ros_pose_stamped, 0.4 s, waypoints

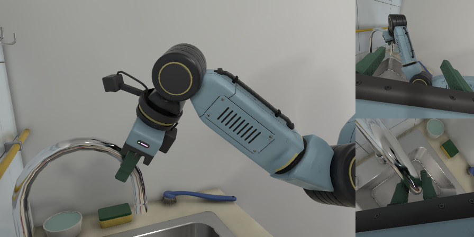R 608 -359 291, 37 -46 -81, -43 -85 29, 24. L 337 -41 469, 40 -91 -7, -91 -41 10, 110. Camera 672 116 480, -32 -92 -22, -94 34 -5
right_pose: {position: {x: 0.6084, y: -0.3593, z: 0.2912}, orientation: {x: 0.933, y: -0.181, z: 0.237, w: 0.201}}
right_gripper: {position: 0.0235}
left_pose: {position: {x: 0.3370, y: -0.0411, z: 0.4692}, orientation: {x: 0.632, y: -0.368, z: 0.551, w: 0.402}}
left_gripper: {position: 0.1100}

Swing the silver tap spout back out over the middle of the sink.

right_pose: {position: {x: 0.6096, y: -0.3590, z: 0.2902}, orientation: {x: 0.933, y: -0.179, z: 0.236, w: 0.202}}
right_gripper: {position: 0.0395}
left_pose: {position: {x: 0.3371, y: -0.0418, z: 0.4692}, orientation: {x: 0.632, y: -0.368, z: 0.551, w: 0.402}}
